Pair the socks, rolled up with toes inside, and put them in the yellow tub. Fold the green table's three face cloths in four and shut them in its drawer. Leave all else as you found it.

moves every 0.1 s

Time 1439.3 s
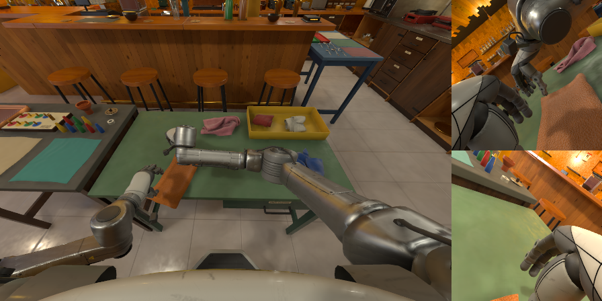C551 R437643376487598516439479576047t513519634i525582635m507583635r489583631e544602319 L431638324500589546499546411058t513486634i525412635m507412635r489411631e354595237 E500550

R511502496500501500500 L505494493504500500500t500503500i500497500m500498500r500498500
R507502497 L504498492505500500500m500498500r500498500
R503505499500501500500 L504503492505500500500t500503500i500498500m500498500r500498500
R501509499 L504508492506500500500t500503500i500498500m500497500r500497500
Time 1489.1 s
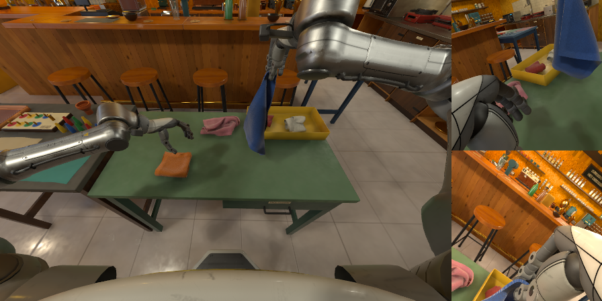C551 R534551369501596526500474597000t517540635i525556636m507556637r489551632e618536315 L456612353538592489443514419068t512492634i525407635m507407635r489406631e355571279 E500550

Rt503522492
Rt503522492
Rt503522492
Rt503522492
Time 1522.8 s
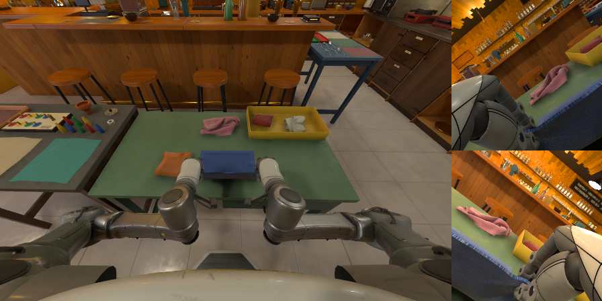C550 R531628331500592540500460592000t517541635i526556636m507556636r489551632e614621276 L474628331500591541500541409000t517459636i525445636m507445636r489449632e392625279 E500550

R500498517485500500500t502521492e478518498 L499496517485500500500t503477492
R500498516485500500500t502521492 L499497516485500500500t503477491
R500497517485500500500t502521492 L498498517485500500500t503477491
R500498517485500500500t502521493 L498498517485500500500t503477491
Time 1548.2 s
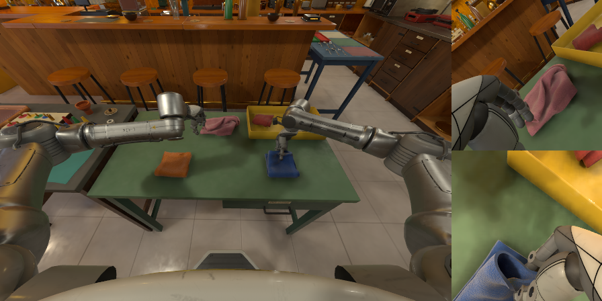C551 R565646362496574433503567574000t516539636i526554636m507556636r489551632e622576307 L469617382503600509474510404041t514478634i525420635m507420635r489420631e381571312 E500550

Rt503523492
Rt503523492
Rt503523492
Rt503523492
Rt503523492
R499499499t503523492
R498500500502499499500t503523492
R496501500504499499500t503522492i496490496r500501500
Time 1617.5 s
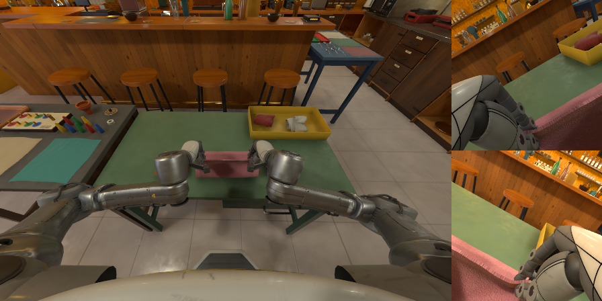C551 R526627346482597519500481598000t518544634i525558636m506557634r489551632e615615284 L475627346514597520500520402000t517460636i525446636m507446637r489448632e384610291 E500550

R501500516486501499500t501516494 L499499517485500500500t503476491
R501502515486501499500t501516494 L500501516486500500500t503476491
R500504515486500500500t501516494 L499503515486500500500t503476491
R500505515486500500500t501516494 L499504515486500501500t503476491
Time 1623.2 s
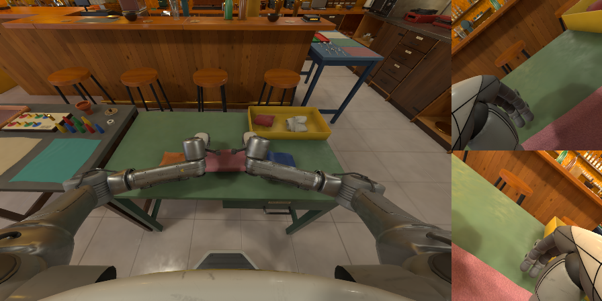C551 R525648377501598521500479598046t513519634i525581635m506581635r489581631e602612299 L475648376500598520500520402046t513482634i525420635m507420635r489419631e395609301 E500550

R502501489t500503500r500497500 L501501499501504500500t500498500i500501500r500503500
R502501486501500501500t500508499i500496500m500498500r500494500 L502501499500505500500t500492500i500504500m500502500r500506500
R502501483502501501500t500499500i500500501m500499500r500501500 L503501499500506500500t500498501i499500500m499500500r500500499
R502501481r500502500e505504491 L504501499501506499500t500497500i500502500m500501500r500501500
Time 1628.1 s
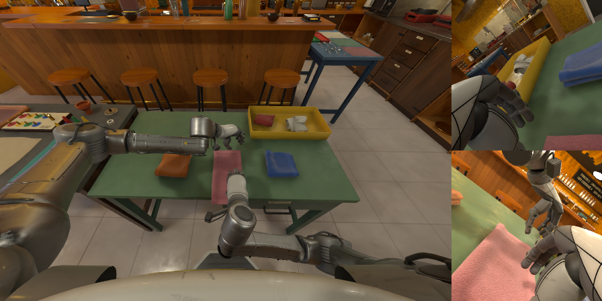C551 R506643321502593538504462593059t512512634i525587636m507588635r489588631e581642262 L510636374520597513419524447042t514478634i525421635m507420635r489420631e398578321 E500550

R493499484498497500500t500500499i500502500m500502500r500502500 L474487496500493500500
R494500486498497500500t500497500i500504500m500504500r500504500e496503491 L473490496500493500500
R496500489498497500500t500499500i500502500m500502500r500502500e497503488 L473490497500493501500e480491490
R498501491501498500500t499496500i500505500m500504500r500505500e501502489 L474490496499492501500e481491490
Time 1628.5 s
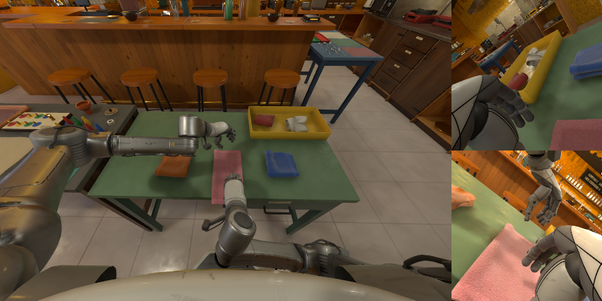C551 R503643316501594535501465594066t512510634i525592636m507592635r489592631e579644257 L499632373518597515424524439042t514478634i525421635m507420635r489420631e389577317 E500550

R500503493504499500500t500499500i500501500m500501500r500501500 L475489496499491501500
R501506494506499500500t499496500i500504500m500504500r500504500 L475490495499491500500
R500508495507499501500t500499500i500501500m500501500r500501500 L474490494500490500500
R500511495507499501500t499496500i500504500m500504500r500504500 L473491493500490501500
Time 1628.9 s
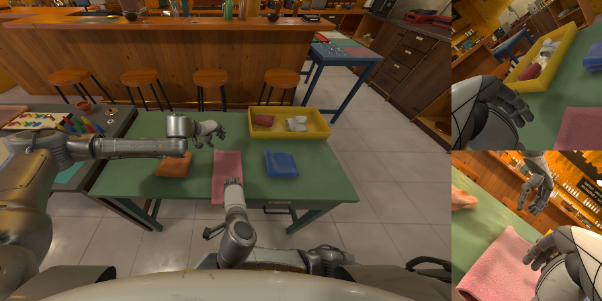C551 R503645314500591542499458591072t511507634i525595636m507595635r489596631e583644254 L488628371516597517433523429042t514478634i525421635m507420635r489420631e381576311 E500550

R500513495507498500500t500499500i500501500m500501500r500501500 L472490493499490501500
R501513496506498500500t499496500i500504500m500504500r500504500 L471491493499490501500
R501513497507499500500t500498500i500501500m500501500r500501500 L471493492499490501500
R501513498507499500500t499497500i500503500m500503500r500503500 L472494492500489501500
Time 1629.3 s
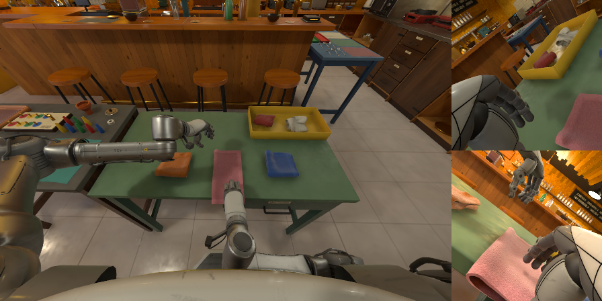C551 R503651313499586550498450586078t511504634i525598636m507598635r488599631e588643251 L475625368513598518444522420042t514478634i525421635m507420635r489420631e373574304 E500550

R500512498508499501500 L472494492500489500500e485494485
R501512499509500501500 L471495492499489500500
R501513499509500501500 L470495492499489501500
R501512499509500500500e505498503 L471495491499488501500
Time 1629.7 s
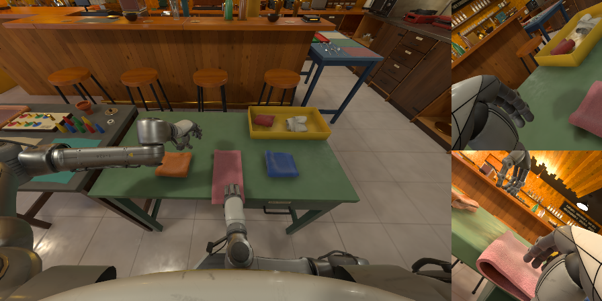C551 R503656313498579561498439579081t511502634i525600636m507600635r488601632e591642250 L463623366510598519458521412042t514478634i525421635m507420635r489420631e366572297 E500550

R501511499510500500500i500499500r500499500e504498505 L472496492499488501500
R500509499510500500500m500499500 L474497493499489501500
R500508498510499501500t500501500i500499500 L477498493499490501500
R501507498511499501500t500503500m500499500r500497500 L480499494499491500500
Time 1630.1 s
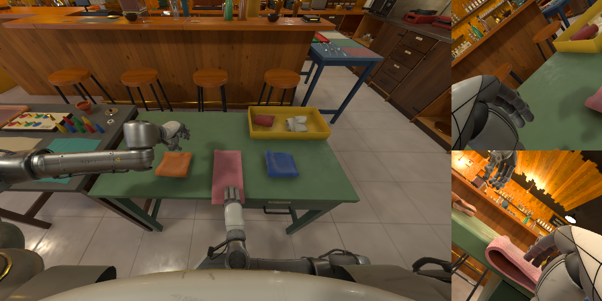C550 R503659313498570572498428570083t511502634i525602635m507601635r488600631e592642251 L452621363506598519472520406042t514478634i525421635m507420635r489420631e361570291 E500550

R501506497512500500500t500508500i500495500m500497500r500495500 L482499495499492500500
R501505497512500500500t500501500i500496500r500498500 L484499495499493501500
R500505497512500501500t500503500m500497500r500496500 L485499495499494501500
R501505497512500501500t500508500i500493501m500495500r500495500 L486499495500494501500
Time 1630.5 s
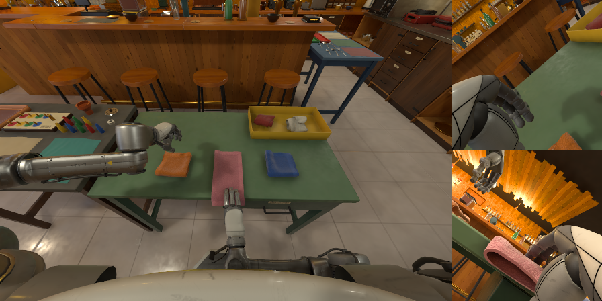C550 R503661313497556583498417556078t511506634i525601635m507601635r488598631e591642252 L444621361504598518482518403042t514478634i525421635m507420635r489420631e359569287 E500550

R501504497512500500500t500501500i500495500m500497500r500497500 L488499495500494500500
R501504497512500500500t499500500i500497500m500499500r500497500 L489499495500494500500
R500504497512500501500t500504500i499494500m500497500r500495500 L490499496500495500500
R500503497513500501500t500499500i500496500r500498500e491502508 L492499496500495501500
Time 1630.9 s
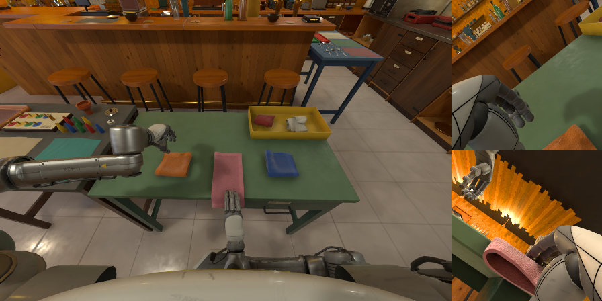C550 R503662313497540592498408540073t512510634i525599635m507599635r488597631e589642254 L439621360503598518490518402042t514478634i525421635m507420635r489420631e357568284 E500550

R500503498513500501500t500499500i500494501m500495501r500496500 L493500496500495501500e499497499
R501503498512500500500i500495500m500495500 L495500497500496500500
R501502497512501500500t500501500i500494500m500495500r500495500 L496499497500496500500
R501501497511501500500m500495500 L498499497500497500500
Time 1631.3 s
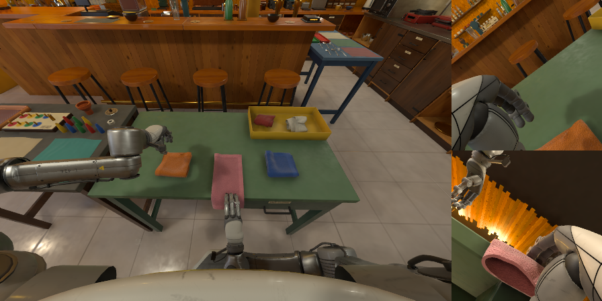C550 R503662312497522598499402522070t512509634i525595635m507596635r488595631e585643256 L436622358501598518496518402042t514478634i525421635m507420635r489420631e356568283 E500550

R501500497509500501500t500502500i500495500m500495500 L500499498500498500500
R501500498507500501500t500500499i500498500m500499500r500496500 L500499499500498500500
R500500499505500501500t500505500i499496501m500498500r500495500e495503497
Rt500501500i500498500r500499500 L501499498
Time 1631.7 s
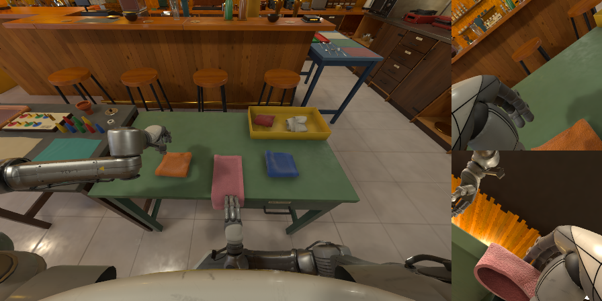C550 R503662311496511599499401511066t512512634i525593635m507594635r488592631e582643257 L436622358501598518499518402042t514478634i525421635m507420635r489420631e356568283 E500550

Rt500502500m500499500r500498500
R501500499500501500500t500507500i500495500m500497500r500496500
Rt500499500i500498500m500498500r500499500
Ri500498500m500496500
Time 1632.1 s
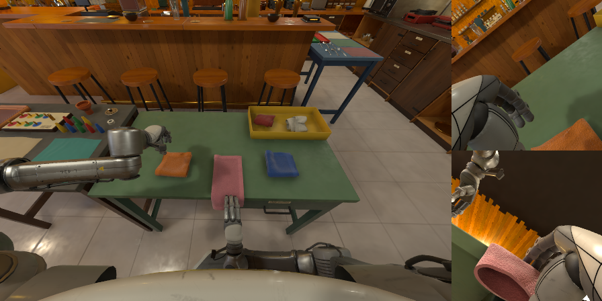C550 R503662311496510599500401510060t513516634i525592635m507593636r488591632e582644256 L436621358501598518499518402042t514478634i525421635m507420635r489420631e356568283 E500550

Rt499495500i500497500
Rm500496500
Rm500496499r501498500 L502499500
Ri499496500m499495499
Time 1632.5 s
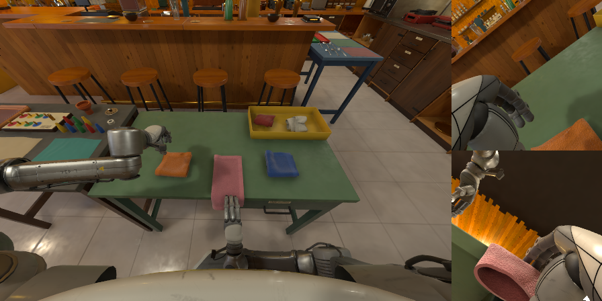C550 R503661311497510599500401510064t512512634i525592635m507592636r488592631e582644256 L436621358501598518499518402042t514478634i525421635m507420635r489420631e356568283 E500550

hold
Ri499495500r500498500
Ri500495500m500495499r500497500
hold
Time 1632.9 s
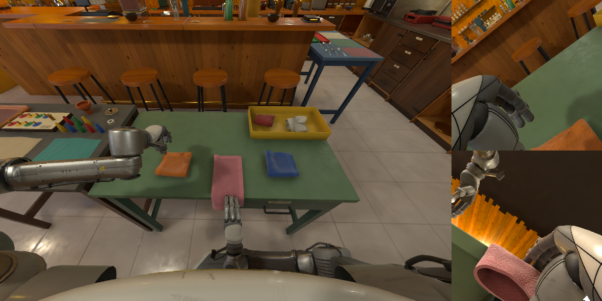C550 R503661311497510599500400510063t512512634i525591635m506591635r489591631e582644256 L436622358501598518499518402042t514478634i525421635m507420635r489420631e356568283 E500550

hold
Ri500495500m500495500r500498499
R501500500t500502500i500496500m500498500r500497500
R502498500t500501500i500499500m500499500r500496500
R502497500t500506500i500497500m500498500r500495500
R502496500t500501500i500498500r500499500
R502495500t501504500i500495500m500495500r500496500
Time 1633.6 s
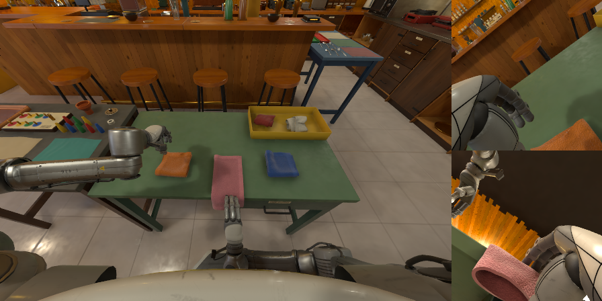C550 R503660311497510599499401510059t513515634i525590635m506590635r489588631e583643256 L436622358501598518499518402042t514478634i525421635m507420635r489420631e356568283 E500550

R502495499501500500500t501504500i500495500m500495500r500495500
R501495499i500494500m500494500
R501495499t501504500i500495500m500495500r500495500
R501495499t501503500i500495500m500495500r500495500
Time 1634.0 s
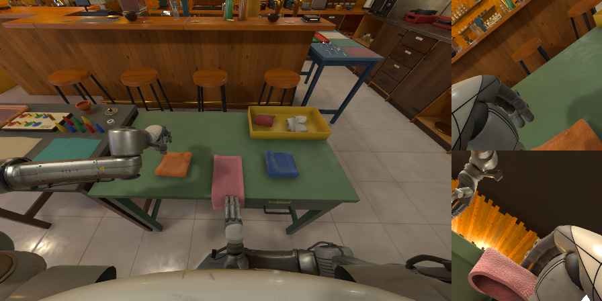C550 R503659311497510599499400509048t513519634i525584636m506584635r489583631e584643257 L436621358501598518499518402042t514478634i525421635m507420635r489420631e356568283 E500550

R501495498t501503500i500495500m500495500r500495500
R501495498t501503500i500494500m500495500r500495500
R501496498t501504500i500494500m500495500r500495500
R500496499t501505500i500494500m500495500r500495500
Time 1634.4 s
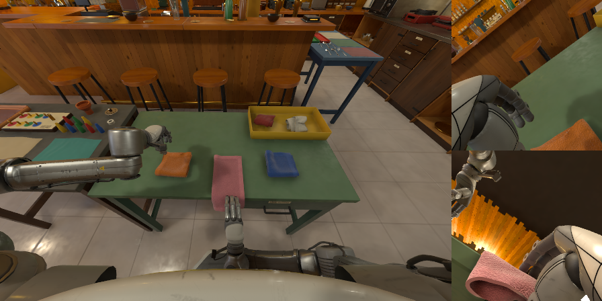C550 R503657311497510599499400510038t514523634i525577636m506578635r489577631e584643257 L436621358501598518499518402042t514478634i525421635m507420635r489420631e356568283 E500550

R500496499i500494500m500495500r500495500
R501496499t501505500i500494500m500495500r500495500
R501496499i500494500m500495500r500495500
R501496499t501505500i500494500m500495500r500495500
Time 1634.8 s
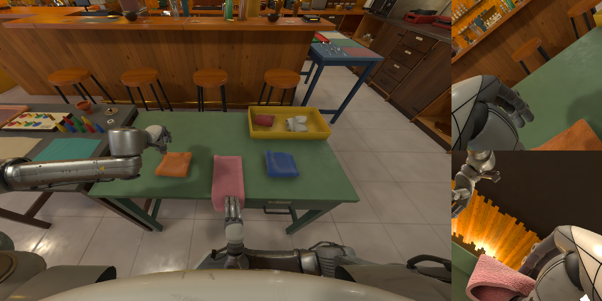C550 R503656311497510599499400510026t515528634i525570636m506572635r489571632e585643257 L436621358501598518499518402042t514478634i525421635m507420635r489420631e356568283 E500550

R501497499i500495500m500495500r500494500
R501497499499500500500t501505500i500494500m500495500r500494500
R501497499m500495499r500495500
R501497499t501504500i500494499m500494499r500495500
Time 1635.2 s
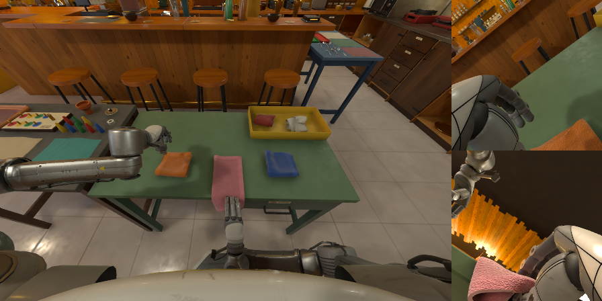C550 R503654311497511599499401511015t516533634i525564636m506566635r489564632e586643257 L436621358501598518499518402042t514478634i525421635m507420635r489420631e356568283 E500550

R501498499t501504500i500492499m500495500r500494500
R501498499t501504500m500496500r500494500
Rt501505500i499493499m500495500r500494499
Rt501505500i499493499m500494500r500493499
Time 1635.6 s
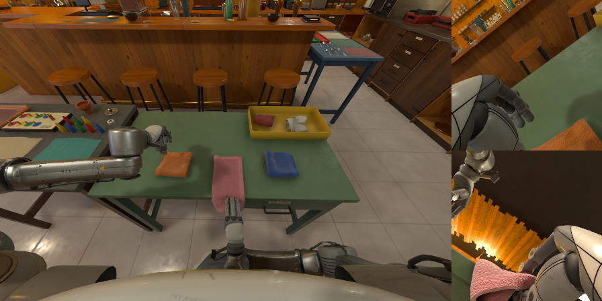C550 R503654311497510599499401510008t516536635i526559636m506561636r489558632e586642257 L436621358501598518499518402042t514478634i525421635m507420635r489420631e356568283 E500550

Rt501506500i499492499m500494500r500493499
Rt500503499i499497499m500493499
Rm500492499
Rt502512497i498493498m500495497
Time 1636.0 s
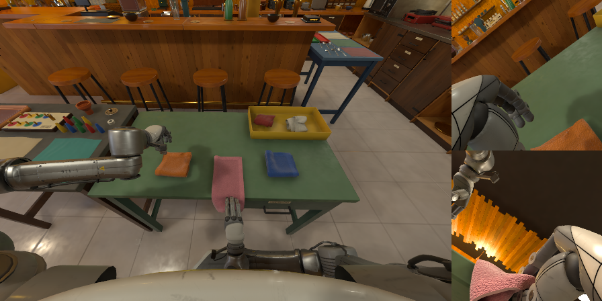C550 R503654310497510599499401510007t516533636i525556636m507558637r489554632e586643257 L436621358501598518499518402042t514478634i525421635m507420635r489420631e356568283 E500550

Rt502519495i498491497m499494496
Rt503525492i497488495m499493495
Rt503524492i497487495
Rt503523493
R501500500t503522493e498499503
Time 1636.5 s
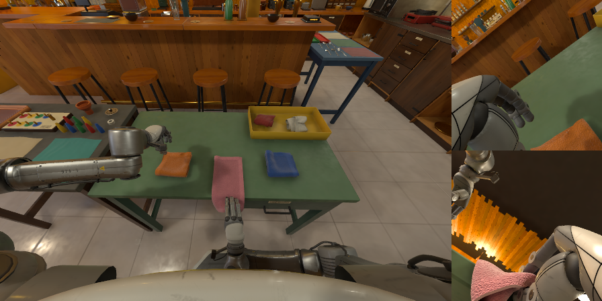C550 R503654310497510599499401510005t516537635i526556636m507559637r489554632e586643257 L436622358501598518499518402042t514478634i525421635m507420635r489420631e356568283 E500550

R500500500499500501500t503522493e497497515
Rt503522493e495495526 L501499499
Rt503522493e493493531
Rt503522493e493493528
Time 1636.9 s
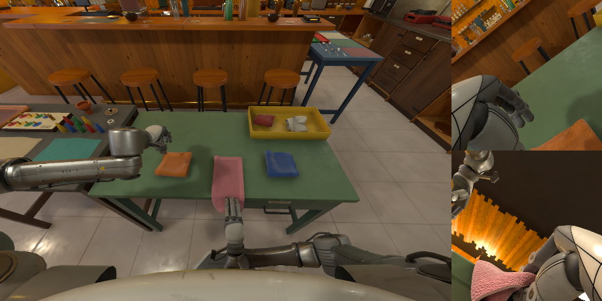C550 R503654310496511599500401511004t516537635i526556636m507559637r489553632e584641265 L436622358501598518499518402042t514478634i525421635m507420635r489420631e356568283 E500550

R501498501497500500500t503522492
R501495501495500500500t503522492e505499501
R501492502492500500500t503522492e511500491
R501490503490499499500t503522493e513498492
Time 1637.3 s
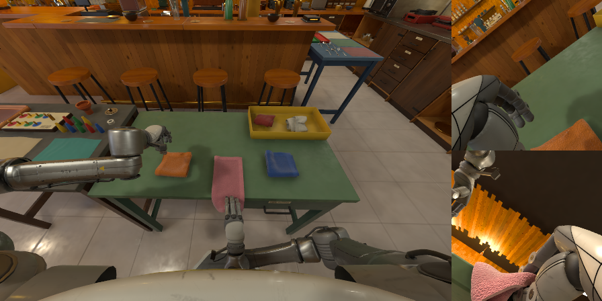C550 R503652311496517598499402517004t516537635i526556636m507559637r489552632e586640267 L436621358501598518499518402042t514478634i525421635m507420635r489420631e356568283 E500550

R501487503488498500500t503522492e514496498
R501486503486498500500t503522492
R500485505485499500500t503522492
R500485506485500499500t503523492
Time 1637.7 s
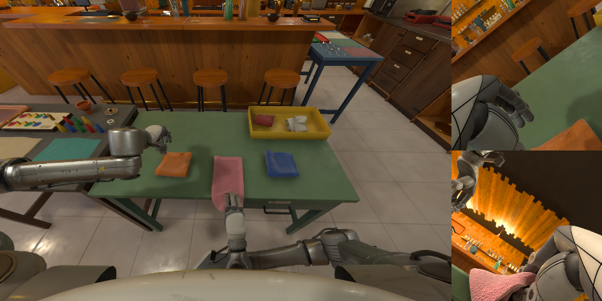C551 R503647313495537593498407537004t516537635i526555636m507559636r489551631e591638267 L436621358501598518499518402042t514478634i525421635m507420635r489420631e356568283 E500550

R501486507486500499500t503523492
R501486508486500500500t503523492
R501486510485501500500t503523492e501497505
R501487510485501499500t503523492e499498506
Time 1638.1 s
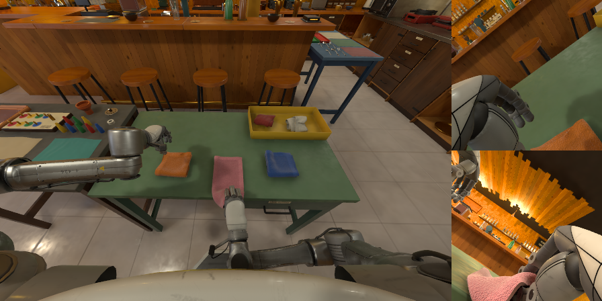C550 R503643316495556583498417556004t516536635i526555636m507558636r489551631e593637267 L436621358501598518499518402042t514478634i525421635m507420635r489420631e356568283 E500550

R501487511485500499500t503523492
R501487511485500500500t503523492
R501487512485501500500t503523492
R500488512486501499500t503523492
